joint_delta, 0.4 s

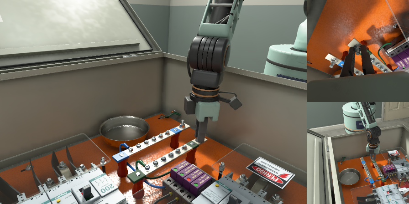R joints 21 64 23 86 -36 37 -126, 637 -59 692, 0 0 -100, 57 82 0, 14. Torso joints 91. Camera 1042 218 1005, -61 -69 -39, -76 65 2

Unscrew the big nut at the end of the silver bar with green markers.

R500499500500500501500513
